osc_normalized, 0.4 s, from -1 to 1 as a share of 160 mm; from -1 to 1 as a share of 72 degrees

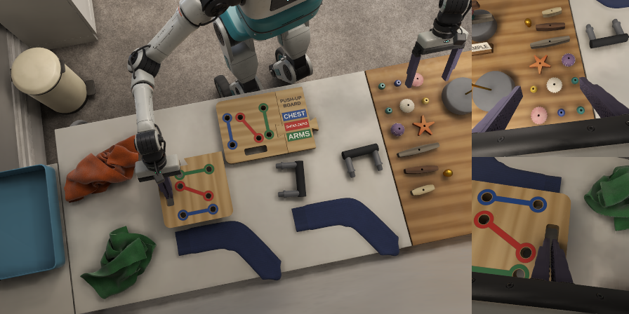R 463 -619 62, 48 -14 -87, -26 -97 2, 4. L 510 297 161, 52 -14 -84, -26 -97 1, 114. Base. Camera 641 -453 1282, -15 7 -99, 44 90 0

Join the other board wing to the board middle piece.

[0.080, 0.561, 0.066, 0.001, -0.002, 0.170, 0.53, 0.000, 0.000, 0.000, 0.000, 0.000, 0.000, -0.78, 0.000, 0.000, 0.000]
